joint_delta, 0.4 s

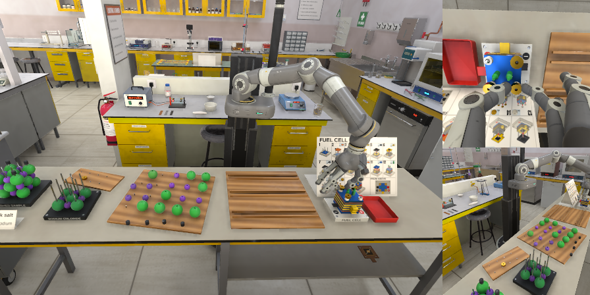R joints -60 68 -46 62 23 79 80, 617 443 126, 0 0 -100, 9 -100 0, 19, tips 0 -22 176, 30 95 176, 0 20 178, -30 95 177. Torso joints 872. Base. Camera 1496 -38 775, -87 -5 -49, -8 100 3

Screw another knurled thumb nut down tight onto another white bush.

R503468505492461534447512t500494500i500512494m500507500r500512494 B500500500
